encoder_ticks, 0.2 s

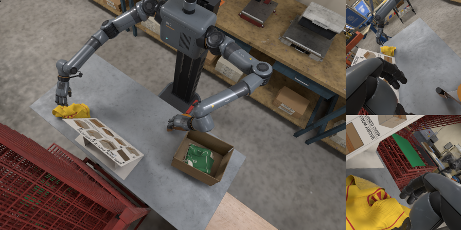R joints 44 47 -35 52 80 -40 -37, 739 -409 111, 19 -5 -98, 87 47 14, 59, tips 17 9 124, 27 85 125, 6 85 125, -16 85 121. L joints 68 94 -68 105 133 -63 -62, 518 302 290, 0 0 -100, -18 98 0, 60, tips 17 -9 123, 27 -85 124, 6 -85 125, -16 -85 121. Torso joints 737. Base. Camera 907 447 1299, -37 -19 -91, -58 81 7
2546,2587,1653,2643,2959,1587,1628,59,17,9,124,27,85,125,6,85,125,-16,85,121,2818,3113,1276,3247,3560,1329,1341,60,17,-9,123,27,-85,124,6,-85,125,-16,-85,121,737,0,0,2048

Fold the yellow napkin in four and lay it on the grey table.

2508,2593,1663,2684,2950,1642,1606,59,17,9,124,27,85,125,6,85,125,-16,85,121,2837,3112,1264,3293,3544,1364,1389,60,17,-8,123,27,-85,124,6,-85,125,-16,-85,121,737,0,0,2048
